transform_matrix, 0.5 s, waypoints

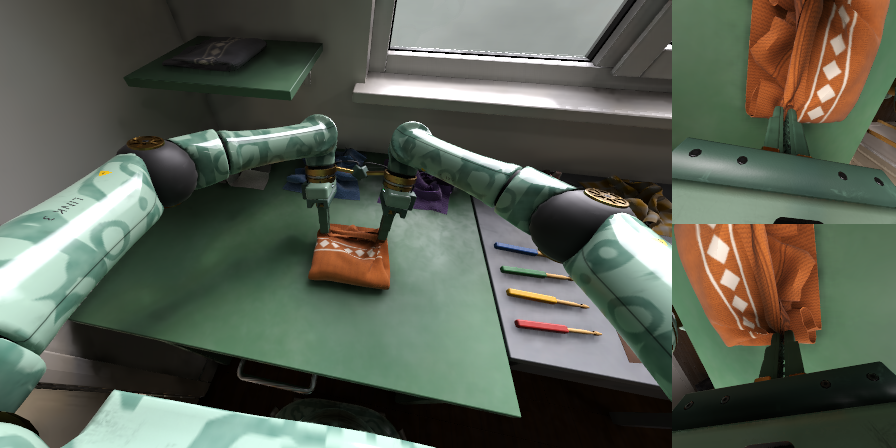R 531 -57 798, -42 10 -90, 91 3 -41, 4. L 530 86 799, -42 -10 -90, -91 4 42, 4. Base. Head 8 52. Camera 184 11 1266, 61 8 -79, 14 -99 0
right matrix: 0.012 0.909 -0.416 0.531 0.994 0.035 0.105 -0.057 0.110 -0.414 -0.903 0.798; gripper: 0.004
left matrix: 0.005 -0.907 -0.421 0.530 -0.994 0.042 -0.103 0.086 0.112 0.419 -0.901 0.799; gripper: 0.004
base: 0.000 0.000 0.000
head: 0.138 0.909

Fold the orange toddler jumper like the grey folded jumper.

right matrix: 0.010 0.909 -0.417 0.532 0.994 0.036 0.102 -0.058 0.108 -0.416 -0.903 0.796; gripper: 0.014
left matrix: -0.003 -0.903 -0.430 0.532 -0.994 0.051 -0.100 0.086 0.112 0.427 -0.897 0.797; gripper: 0.019
head: 0.139 0.907
